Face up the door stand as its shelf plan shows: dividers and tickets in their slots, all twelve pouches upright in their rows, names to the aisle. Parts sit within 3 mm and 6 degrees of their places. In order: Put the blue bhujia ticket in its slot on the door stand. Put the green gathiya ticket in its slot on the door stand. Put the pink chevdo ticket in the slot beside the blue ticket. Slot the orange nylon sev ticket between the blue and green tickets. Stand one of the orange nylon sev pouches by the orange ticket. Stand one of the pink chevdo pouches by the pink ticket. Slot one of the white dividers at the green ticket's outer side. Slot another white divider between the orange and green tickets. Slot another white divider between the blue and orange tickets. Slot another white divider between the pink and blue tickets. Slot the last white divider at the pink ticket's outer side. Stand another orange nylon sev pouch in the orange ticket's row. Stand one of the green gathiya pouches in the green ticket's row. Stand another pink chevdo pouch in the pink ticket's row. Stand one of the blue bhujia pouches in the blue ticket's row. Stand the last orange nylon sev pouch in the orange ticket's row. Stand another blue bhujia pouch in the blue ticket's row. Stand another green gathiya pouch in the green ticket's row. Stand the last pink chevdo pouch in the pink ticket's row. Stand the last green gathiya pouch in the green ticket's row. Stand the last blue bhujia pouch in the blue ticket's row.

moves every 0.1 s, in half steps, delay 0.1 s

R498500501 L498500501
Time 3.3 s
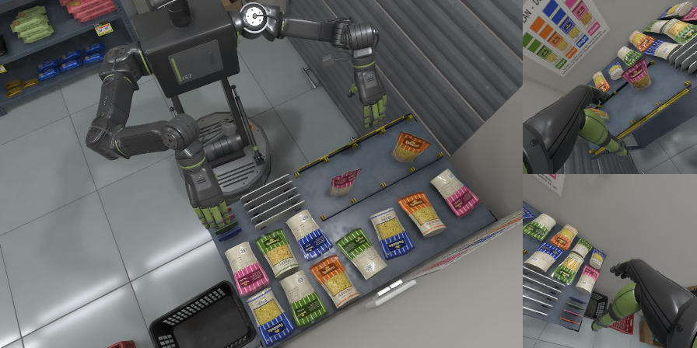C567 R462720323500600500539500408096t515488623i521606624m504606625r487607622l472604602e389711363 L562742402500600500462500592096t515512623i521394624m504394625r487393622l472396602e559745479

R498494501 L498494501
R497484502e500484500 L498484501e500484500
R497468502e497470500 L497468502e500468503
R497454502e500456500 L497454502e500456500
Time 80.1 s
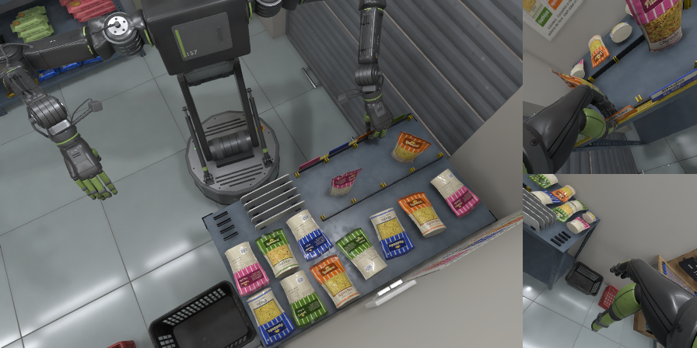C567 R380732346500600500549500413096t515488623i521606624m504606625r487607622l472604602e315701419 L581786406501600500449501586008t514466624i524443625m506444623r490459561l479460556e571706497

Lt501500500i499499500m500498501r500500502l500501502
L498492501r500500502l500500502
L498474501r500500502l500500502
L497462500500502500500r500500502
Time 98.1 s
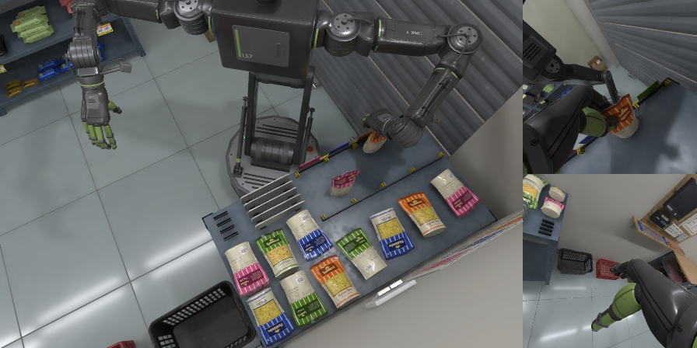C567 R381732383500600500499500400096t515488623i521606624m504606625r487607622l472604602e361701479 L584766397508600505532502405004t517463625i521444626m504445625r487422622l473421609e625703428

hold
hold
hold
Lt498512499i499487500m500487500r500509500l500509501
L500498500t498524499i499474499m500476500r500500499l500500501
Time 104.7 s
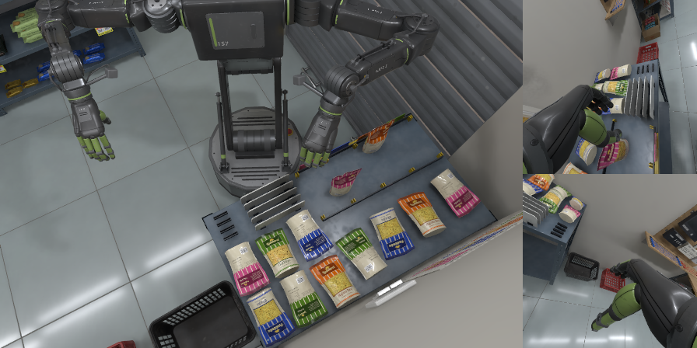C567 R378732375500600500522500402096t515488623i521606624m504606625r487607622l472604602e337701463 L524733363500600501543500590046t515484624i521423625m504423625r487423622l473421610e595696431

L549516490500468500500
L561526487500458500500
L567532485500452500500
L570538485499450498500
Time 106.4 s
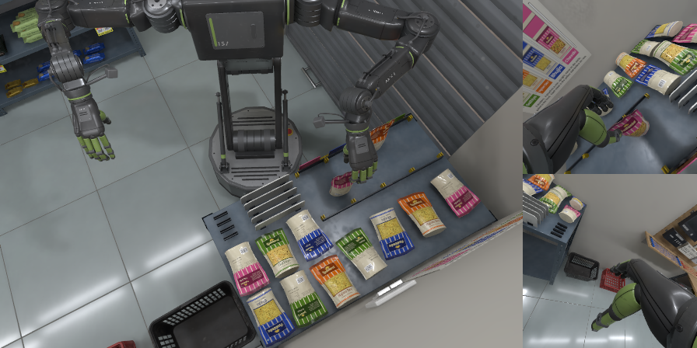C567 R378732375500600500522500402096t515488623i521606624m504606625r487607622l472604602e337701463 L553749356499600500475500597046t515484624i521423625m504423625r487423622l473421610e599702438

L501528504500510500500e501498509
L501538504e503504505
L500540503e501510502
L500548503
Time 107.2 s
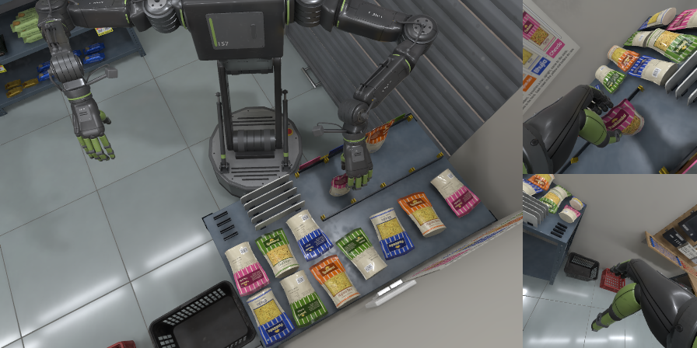C567 R378732375500600500522500402096t515488623i521606624m504606625r487607622l472604602e337701463 L553765357499600501479499598046t515484624i521423625m504423625r487423622l473421610e599705438

hold
L500500500
hold
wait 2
Lt502484500i501507501m500508501
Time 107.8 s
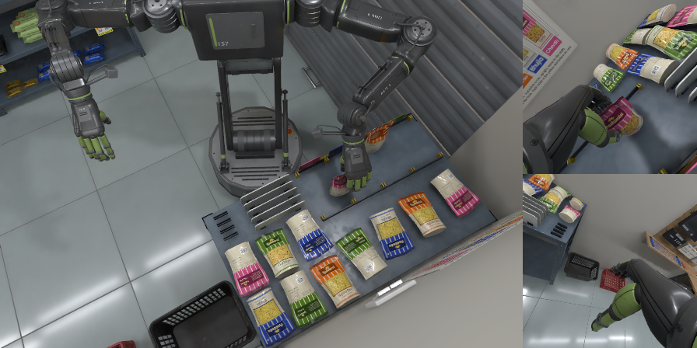C567 R378732375500600500522500402096t515488623i521606624m504606625r487607622l472604602e337701463 L553767357499600500479499598046t515484624i521423625m504423625r487423622l473421610e599706438

Lt501486501i502506501m499507502
Lt501485501i501506501m499507502
Lt501488500i500506501m500507501
Li500506500m500509499
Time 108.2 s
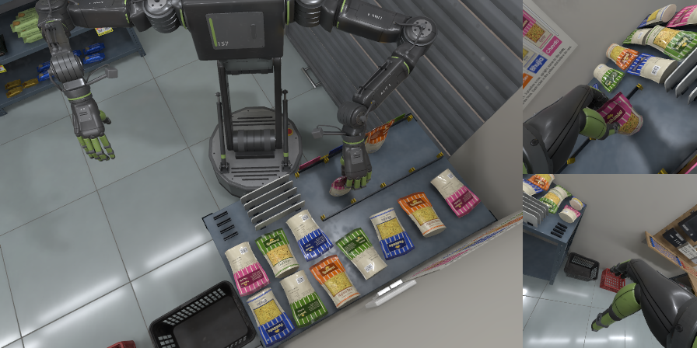C567 R378732375500600500522500402096t515488623i521606624m504606625r487607622l472604602e337701463 L553767357499600500479499598023t516468625i522429627m503431628r487423622l473421610e599706438

Li500507500m500510499
Li499508499m500510498
Lt500498499i499508499m501508498
Li499509498
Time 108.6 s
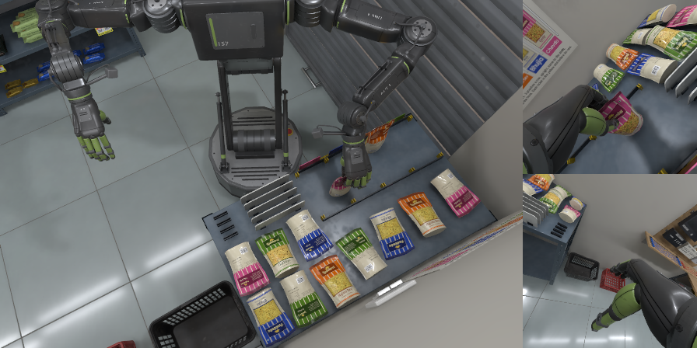C567 R378732375500600500522500402096t515488623i521606624m504606625r487607622l472604602e337701463 L553767357499600500479499598009t517463625i522437627m503441627r487423622l473421610e599706438

Li499508499
hold
Li500504499
hold
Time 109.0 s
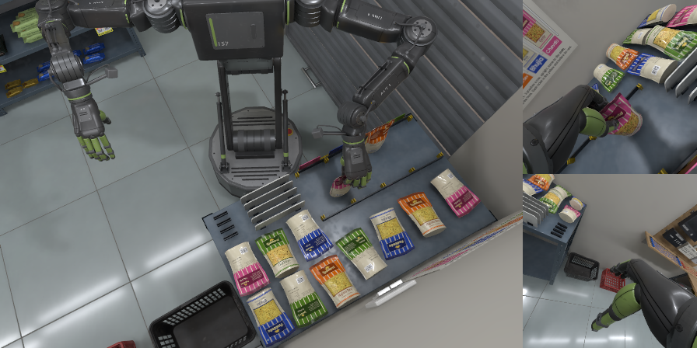C567 R378732375500600500522500402096t515488623i521606624m504606625r487607622l472604602e337701463 L553767357499600500479499598006t517464625i521443627m504444626r487423622l473421610e599706438

hold
L501482502
L500466503
L498456501
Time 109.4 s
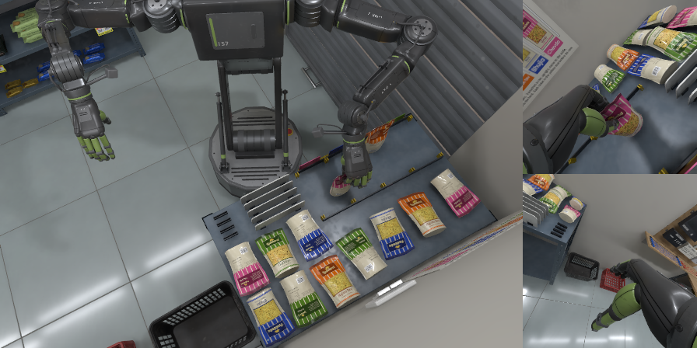C567 R378732375500600500522500402096t515488623i521606624m504606625r487607622l472604602e337701463 L553764357499600500479500598005t517464625i521444626m504444626r487423622l473421610e599706438

L497458502
L485466510500498500500
L469474519500494500500
L450480530500490500500
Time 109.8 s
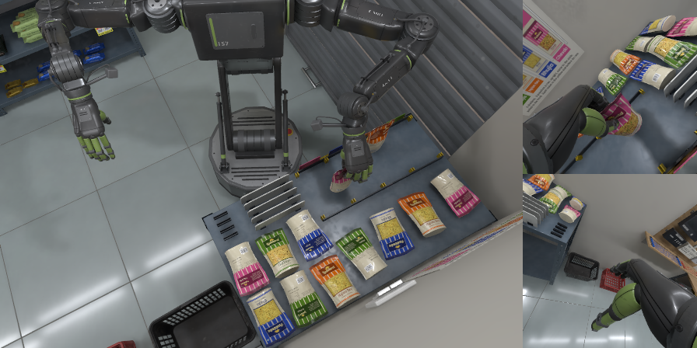C567 R378732375500600500522500402096t515488623i521606624m504606625r487607622l472604602e337701463 L550757358499600500478500598005t517464625i521444626m504444626r487423622l473421610e599704439

L436484537500486500500e484490467
L434494539502486499500e481490459
L442506533502488499500e477494457
L461524525
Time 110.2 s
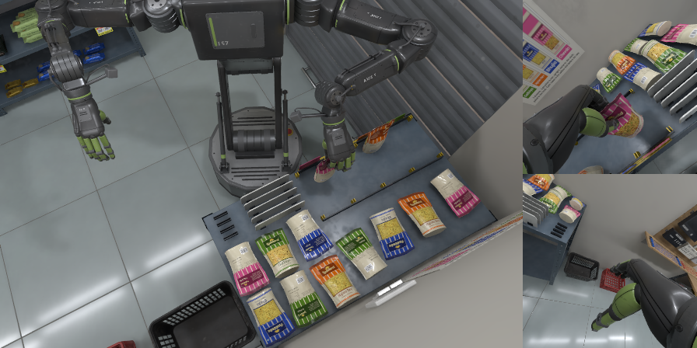C567 R378732375500600500522500402096t515488623i521606624m504606625r487607622l472604602e337701463 L537754366500600500469500595005t517464625i521444626m504444626r487423622l473421610e596702432

L481536515500496500500
L492540510
L496532508
L499518506
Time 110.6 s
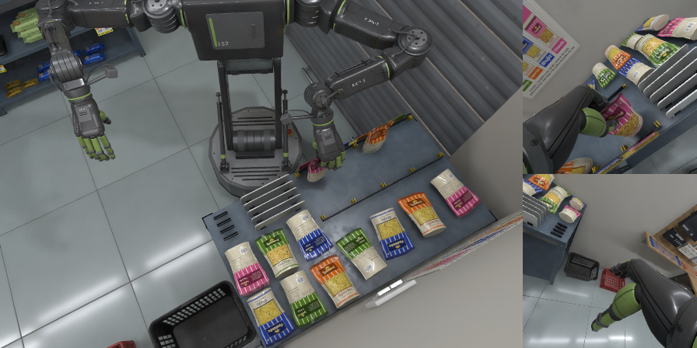C567 R378732375500600500522500402096t515488623i521606624m504606625r487607622l472604602e337701463 L533761369500600501466499594005t517464625i521444626m504445626r487423622l473421610e593704428

hold
hold
hold
L500504500500506500500
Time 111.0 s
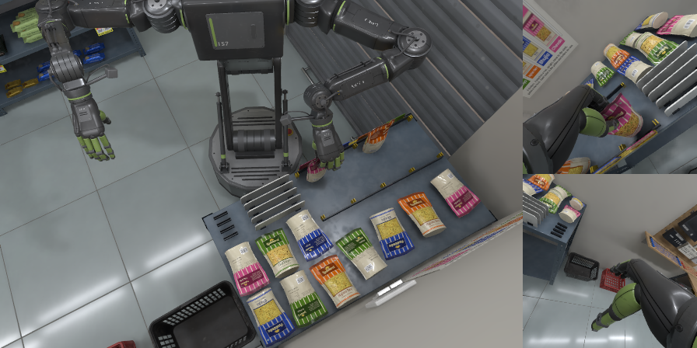C567 R378732375500600500522500402096t515488623i521606624m504606625r487607622l472604602e337701463 L533763369500600501466499594005t517464625i521444626m504445626r487423622l473421610e593705428

L502508499500512500500
L503510500500516500500
L502510503498516501500
L502512503498510501500
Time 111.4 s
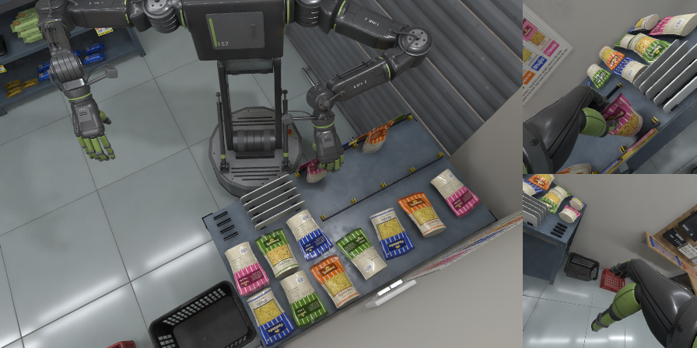C567 R378732375500600500522500402096t515488623i521606624m504606625r487607622l472604602e337701463 L533765369500600501475499597005t517464625i521444626m504445626r487423622l473421610e594706429

L501514502500506500500
L500510500
L500504500
hold
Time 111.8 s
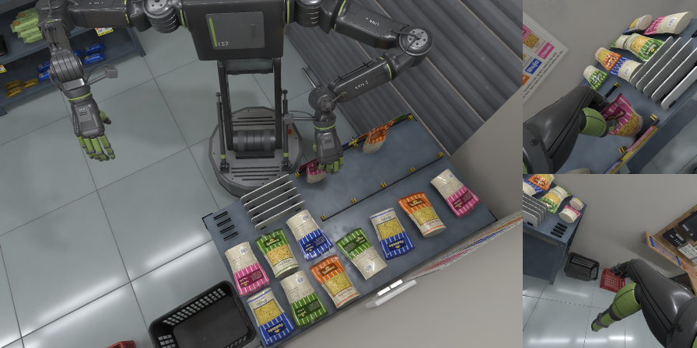C567 R378732375500600500522500402096t515488623i521606624m504606625r487607622l472604602e337701463 L533767369500600500479499598005t517464625i521444626m504445626r487423622l473421610e595707431

hold
Lt498511499i500487499m500487499r500509500l500509499
L501496502t497523499i499479499m500474499r500499500l500500499
L501480502t498523498i499479498m500479499r500497500
L501462502t499511500i500489500m500491500l500495500
